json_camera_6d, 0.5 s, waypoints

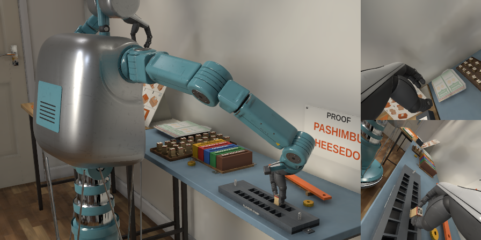R 284 222 1338, 6 94 34, -14 -33 93, 15, tips 13 26 124, 15 68 125, 7 44 69. L -168 -324 1982, 2 97 24, -77 17 -61, 39, tips 15 -19 124, 24 -74 125, 6 -74 125. Base. Camera 589, -3 -97 -24
{"right": {"position": [0.284, 0.222, 1.338], "rotation": [-0.988, 0.104, -0.113, -0.142, -0.333, 0.932], "gripper": 0.015, "thumb": [0.013, 0.026, 0.124], "index": [0.015, 0.068, 0.125], "middle": [0.007, 0.044, 0.069]}, "left": {"position": [-0.168, -0.324, 1.982], "rotation": [0.636, 0.170, -0.753, -0.772, 0.172, -0.613], "gripper": 0.039, "thumb": [0.015, -0.019, 0.124], "index": [0.024, -0.074, 0.125], "middle": [0.006, -0.074, 0.125]}, "base": [0.000, 0.000, 0.000]}

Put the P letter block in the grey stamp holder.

{"right": {"position": [0.277, 0.168, 1.361], "rotation": [-0.988, 0.099, -0.114, -0.141, -0.332, 0.933], "gripper": 0.015, "thumb": [0.014, 0.026, 0.125], "index": [0.015, 0.068, 0.125], "middle": [0.007, 0.043, 0.073]}, "left": {"position": [-0.168, -0.324, 1.982], "rotation": [0.636, 0.170, -0.753, -0.771, 0.174, -0.613], "gripper": 0.040, "thumb": [0.015, -0.020, 0.124], "index": [0.024, -0.074, 0.126], "middle": [0.006, -0.075, 0.125]}, "base": [0.000, 0.000, 0.000]}
